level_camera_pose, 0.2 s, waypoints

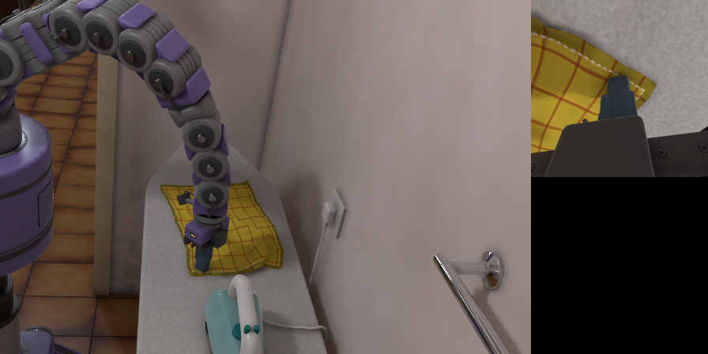R -6 849 1045, 1 100 0, -57 0 -82, 0. Base. Camera 1742, 8 49 87, 99 -16 0
R499712511501600500443500418000 B500500500

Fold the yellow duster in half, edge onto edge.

R496712510501600500441500420000
